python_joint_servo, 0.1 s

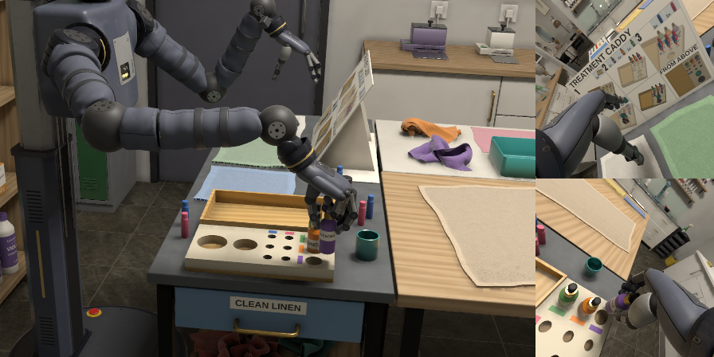R joints 69 60 -62 69 73 -58 7, 658 -474 113, 0 0 -100, 100 1 0, 24, tips 15 27 124, 24 66 125, 6 66 125, -10 43 56, -22 42 51. L joints 40 28 -2 116 32 -115 15, 531 302 200, 0 0 -100, -100 0 0, 96, tips 15 12 123, 21 -106 124, 4 -106 125, -12 -107 122, -28 -104 102. Torso joints 704. Base. Camera 657 -1675 689, -9 92 -38, 99 11 4
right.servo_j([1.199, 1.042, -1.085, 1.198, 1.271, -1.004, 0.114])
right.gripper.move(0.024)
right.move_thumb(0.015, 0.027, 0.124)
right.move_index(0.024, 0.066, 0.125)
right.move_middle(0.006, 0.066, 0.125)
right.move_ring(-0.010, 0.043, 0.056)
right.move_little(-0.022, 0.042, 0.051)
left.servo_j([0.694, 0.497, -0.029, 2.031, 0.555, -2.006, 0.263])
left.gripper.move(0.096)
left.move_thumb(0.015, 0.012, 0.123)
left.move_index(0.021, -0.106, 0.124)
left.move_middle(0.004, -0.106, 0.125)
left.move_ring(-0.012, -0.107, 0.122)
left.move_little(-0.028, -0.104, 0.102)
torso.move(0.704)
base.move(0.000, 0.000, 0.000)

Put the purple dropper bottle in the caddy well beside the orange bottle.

right.servo_j([1.156, 1.103, -1.081, 1.295, 1.270, -0.989, 0.160])
right.gripper.move(0.010)
right.move_thumb(0.016, 0.044, 0.119)
right.move_index(0.023, 0.058, 0.123)
right.move_middle(0.006, 0.056, 0.123)
left.servo_j([0.694, 0.497, -0.030, 2.030, 0.554, -2.004, 0.262])
